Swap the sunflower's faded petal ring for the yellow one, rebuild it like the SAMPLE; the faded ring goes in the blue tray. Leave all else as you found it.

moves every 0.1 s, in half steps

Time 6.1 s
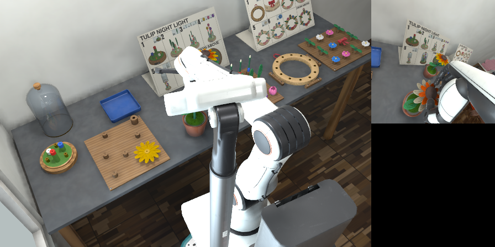C549 R496737486500600500519500598028t523532654i524601656m509562605r486557594l469556584e543650364

R501520498
R501512498
R501508498
Rt500500501
hold
Ri499500501
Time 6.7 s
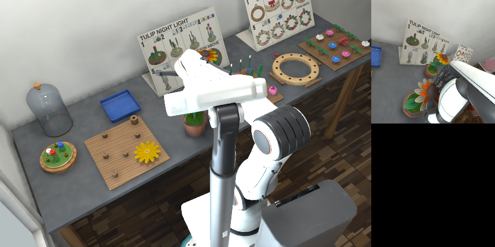C549 R496739486500600501519499598028t523532654i524601655m509562605r486557594l469556584e543650364

Rt501505501i500498501
R503502499t501507501i500496501
R503498499
Rt500499500i501495500
Rt500505498i501494498m500500498r500500499l501500499
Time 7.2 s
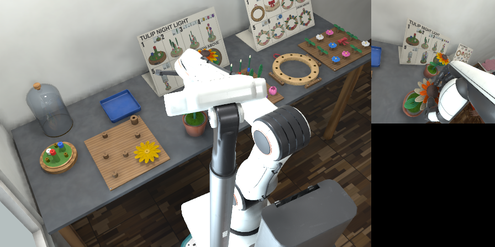C549 R496738486500600500519500598023t524535655i524597656m509562605r486557594l469556584e543650364

R500500500t501513495i502488495m500500495r500500496l501501496
Rt502520493i503484493
Rm500500495r500500496l501501496
Rt502519494i503483494m500500496r500500496l501501497
Rt502518494m500500496r500500496l501501497
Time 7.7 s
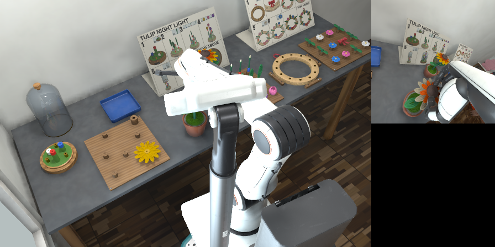C549 R496738486500600500519500598020t524538654i524596656m509562597r486557587l470557578e543650364

Rm501500496r500501496l500501497
R503498499t501517494i502484493m501500496r500501496l500500497
Rt501516495i502484494m500500496r499501496l500501497
Rt501515495i502485494m500501496r499501496l500501497
hold
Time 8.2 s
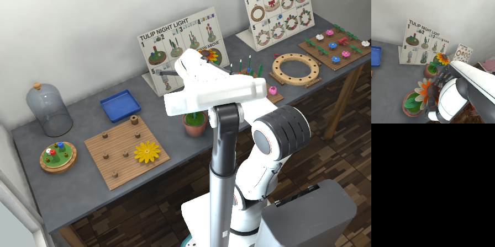C549 R496738486500600500519500598020t524538654i524597656m509563591r486558581l469559573e543650364

Ri502486495m500502498r500502498l500501498
Rt501514495
Rr499499506
Rr499499506
Rr499499506
Rr500500506
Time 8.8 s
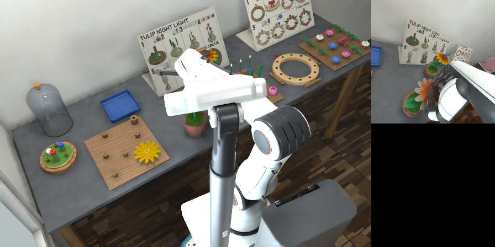C549 R496738486500600500519500598021t524538654i524597656m509564589r485558586l469560572e543650364

Rr500500506
Rr500500507
Rr499500507
Rr499501507
hold
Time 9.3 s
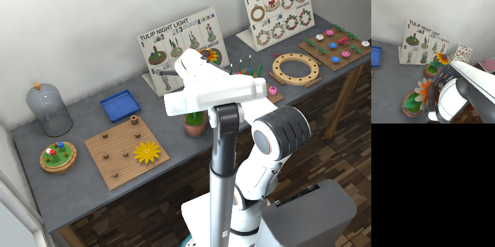C549 R496738486500600500519500598021t524538654i524597656m509564589r485558597l469560572e543650364

hold
Rr501498503
Rr500502507
Rr500502507
Rr499502507
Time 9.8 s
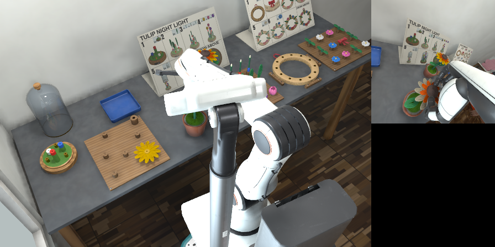C549 R496738486500600500519500598021t524538654i524597656m509564589r485560605l469560572e543650364

Rr499503507
Rr500503507
Rr500501506
Rr500500504
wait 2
Rr501494500
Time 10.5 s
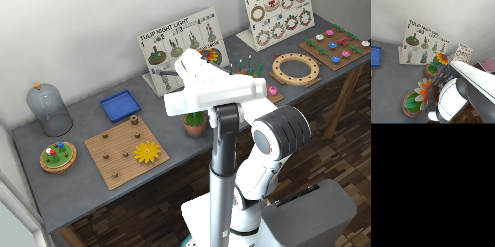C549 R496738486500600500519500598021t524538654i524597656m509564589r484562616l469560572e543650364

Rr500499504
Rr500501505
Rr500502506
Rr500500504
Rr500500504
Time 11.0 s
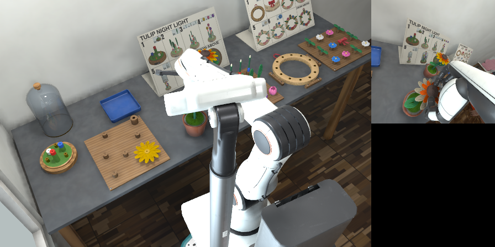C549 R496738486500600500519500598021t524538654i524597656m509564589r485561624l469560572e543650364

Rr500500504
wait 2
Rr501496501
Rr500500504
Rr500501505
Rr499502505
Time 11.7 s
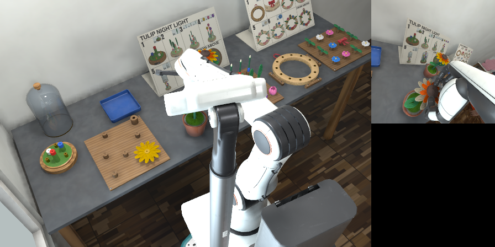C549 R496738486500600500519500598021t524538654i524597656m509564589r485560632l469560572e543650364

Rr500501504
Rr500500504
Rr500501504
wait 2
Rr500500504
hold
Rr500501504
Rr500501504
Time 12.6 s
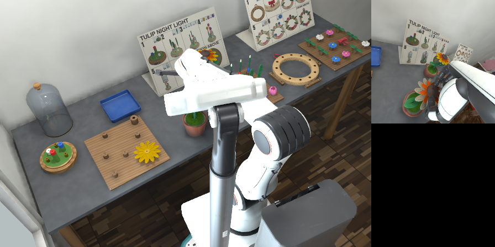C549 R496738486500600500519500598021t524538654i524597656m509564589r485562642l469560572e543650364

Rr500501504
Rr500501504
Rr500501504
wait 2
Rr500502504
hold
Rr499502504
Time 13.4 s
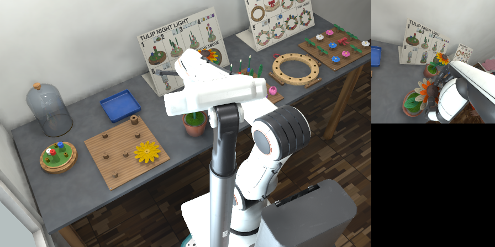C549 R496738486500600500519500598021t524538654i524597656m509564589r485565652l469560572e543650364

Rr499502504
Rr500502504
Rr500502504
hold
hold
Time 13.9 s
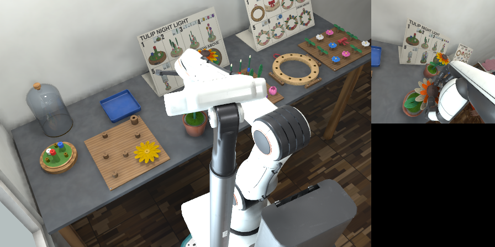C549 R496738486500600500519500598021t524538654i524597656m509564589r484568658l469560572e543650364

hold
Rr499511506
Rr500511506
Rr500511506
Rr500512505
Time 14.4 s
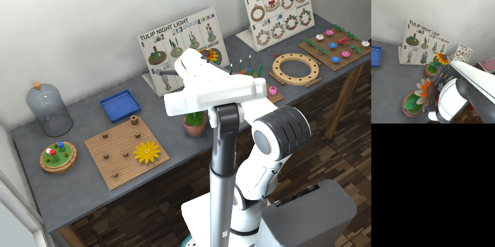C549 R496738486500600500519500598021t524538654i524597656m509564589r484577663l469560572e544650364

Rr499512505
Rr497511505
hold
hold
hold
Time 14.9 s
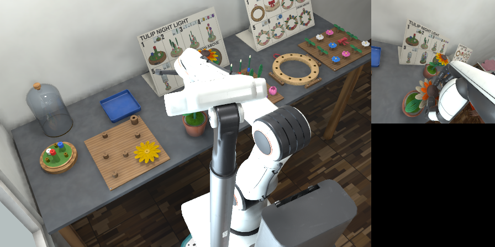C549 R497737486501600501519499598021t524538654i524597656m509564589r482586666l469560572e544650364

hold
R501494498t500501500i500497500m500498516r503473475l501496512
R501480498t501507498i501492498m500498512r504469433l501496510
R500464500499500502500t501513496i502487495m500499504r503479433l500499503
R497456501t502515495i503486494m500500495l500501496
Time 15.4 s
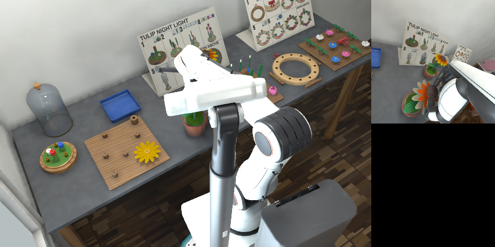C549 R496733486500600500519500598021t524537655i524597657m509562600r485555603l470556581e544651363

R488452503
R471452507t501514496m500500496r500500496l501501497
R441468513m500500496r500500496l500501497
R416490517i502486495m500500496r500500496l500501497
R399502520t501514495m500501496r500500496l500501497
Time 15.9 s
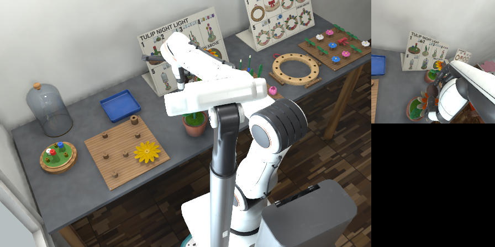C549 R484724488500600500519500598020t524538655i525596656m509562593r486557591l470558575e542649370

R394504522r500500496l500501498
R394514521m500502498r500500496
R400528518r499501496l500501499
R409548518m500501499r499501496
R417566518
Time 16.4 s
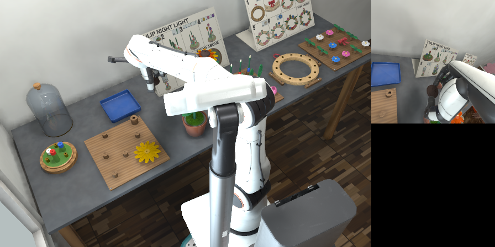C549 R456730494501600499519500598021t524538654i525596656m509564589r486557584l469560572e527649388

R430580515r500501496
R440586512
R445590510
R444590512r500502499
R447586511
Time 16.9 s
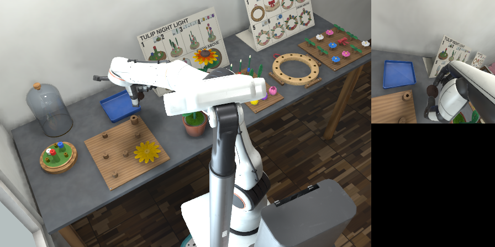C549 R438754497501600499519501598021t524538654i525596656m509564589r486558580l469560572e511654401

R454576510
R467554505r499502499
R480534504
R493514501
R500504500
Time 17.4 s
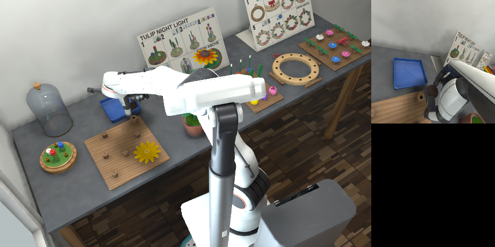C549 R430768499501600499519501598021t524538654i525596656m509564589r486561580l469560572e502658407

hold
hold
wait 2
R505496498
hold
hold
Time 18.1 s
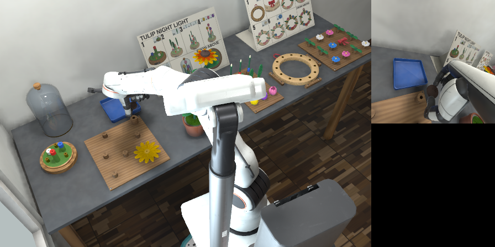C549 R430767499500600500519500598021t524538654i525596656m509564589r486561580l469560572e502658407

hold
R500514500
R498532499
R495550498
R493558497502500501500
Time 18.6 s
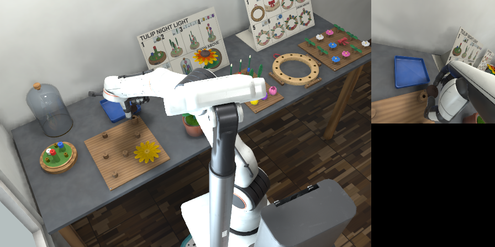C549 R429774498500600499519501598021t524538654i525596656m509564589r486561580l469560572e499660408

R497554497
R501542498
R501526498
R503516499
R503504499
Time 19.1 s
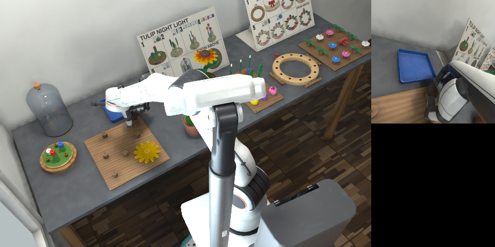C549 R428785498500600500519500598021t524538654i525596656m509564589r486561580l469560572e495663411

R503500499
hold
hold
R503498499t502510497i501490496
R503496499t500504499i500496499
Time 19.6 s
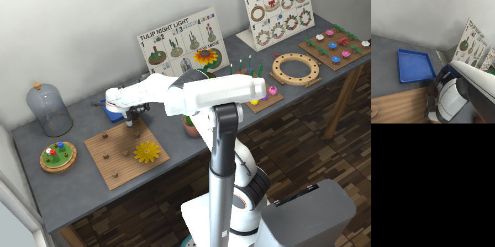C549 R428785498500600500519500598021t524538654i524596656m509564589r486561580l469560572e495663411

Rt500499500i500501500
Rt499499500
Rt499498500i500501500
R503496499t499498500i500502500
R503482499t500497500i500503499
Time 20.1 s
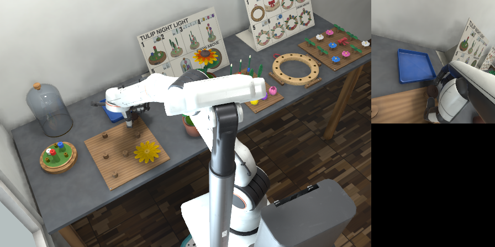C549 R428785498500600500519500598026t523535655i524599657m509564589r486561580l469560572e495663411

R503466499i500502500
R503448499m500498507r500500504l500499502
R505438498m500499508r501499506l500497508
R520424496i499500500m500500508r501497510l500498505
R535412491m500500508r500498506l500498507
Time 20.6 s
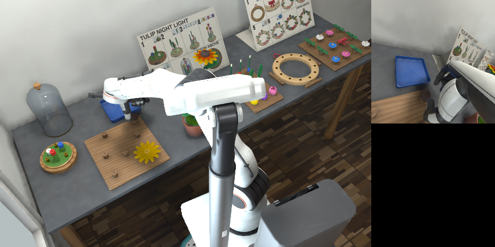C549 R430771498500600500519500598028t524532655i524601656m509563597r486559587l469557578e501659407

R549408489m499499507l501499505
R556410488m499499505r499500503l502498504
R560410489r500499504l501500502
R560410488m500500501r500500503l501500502
R563408487r500499502
